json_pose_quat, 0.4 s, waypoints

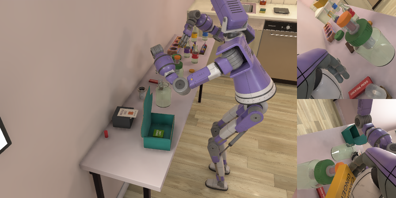R 433 -214 283, 48 13 -87, -26 96 -1, 80, tips 15 1 124, 21 95 126, 4 96 125, -12 91 122. L 534 36 173, 22 -3 -97, 5 100 -2, 55, tips 15 -12 124, 21 -82 126, 4 -83 125, -12 -83 122. Base. Camera 48 1558 1023, 29 -77 -57, -94 -34 -2
{"right": {"position": [0.433, -0.214, 0.283], "rotation": [0.255, -0.129, 0.958, 0.031], "gripper": 0.080, "thumb": [0.015, 0.001, 0.124], "index": [0.021, 0.095, 0.126], "middle": [0.004, 0.096, 0.125], "ring": [-0.012, 0.091, 0.122]}, "left": {"position": [0.534, 0.036, 0.173], "rotation": [0.112, 0.026, 0.993, -0.015], "gripper": 0.055, "thumb": [0.015, -0.012, 0.124], "index": [0.021, -0.082, 0.126], "middle": [0.004, -0.083, 0.125], "ring": [-0.012, -0.083, 0.122]}, "base": [0.000, 0.000, 0.000]}

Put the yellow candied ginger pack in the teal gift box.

{"right": {"rotation": [0.255, -0.129, 0.958, 0.032], "gripper": 0.065, "thumb": [0.016, 0.013, 0.125], "index": [0.021, 0.089, 0.127], "middle": [0.004, 0.092, 0.125]}, "left": {"position": [0.586, -0.052, 0.111], "rotation": [0.081, 0.036, 0.996, -0.018], "gripper": 0.056, "thumb": [0.015, -0.011, 0.124]}}
